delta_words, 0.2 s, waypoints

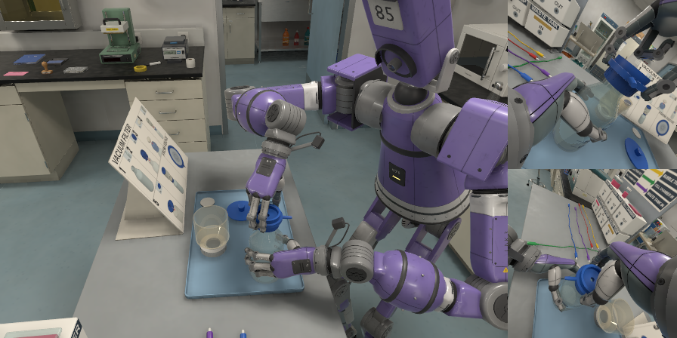R 31 518 584, 0 100 0, -50 0 -87, 63, tips 14 9 125, 24 86 125, 6 87 125, -10 43 56. L 26 619 588, -53 34 77, 82 0 57, 77, tips 15 0 124, 21 -92 125, 4 -93 125, -13 -94 121. Base. Camera 712, 0 56 83, 100 0 0

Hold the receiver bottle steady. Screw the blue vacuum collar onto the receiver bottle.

R down 1 near 2 cw 28 close 15t503522497i498487499m500486498r500499500 L near 1 tipaway 0 close 14t500466498i499518500m500511500r500504500 B500500500
